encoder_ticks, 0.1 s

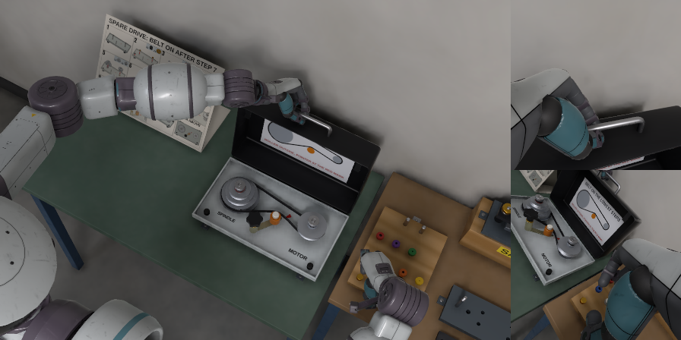R joints 6 50 23 108 71 -84 -27, 524 -542 1035, 0 0 -100, 87 50 0, 26, tips 24 26 133, 25 91 135, 9 54 93. L joints 84 15 -82 71 55 -44 77, 861 -188 1088, 1 -57 -82, -100 0 -1, 0, tips 21 -49 151, 25 -67 153, 9 -55 80. Torso joints 566. Base. Camera -102 -485 2537, 45 20 -87, 48 -88 5
2114,2612,2308,3272,2855,1089,1737,26,24,26,133,25,91,135,9,54,93,2999,2218,1113,2861,2674,1551,2923,0,21,-49,151,25,-67,153,9,-55,80,566,0,0,2048

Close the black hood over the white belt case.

2112,2611,2308,3271,2854,1089,1736,26,25,26,133,25,91,135,9,54,93,2998,2218,1113,2861,2677,1551,2920,0,24,-48,151,25,-68,153,9,-56,78,566,0,0,2048
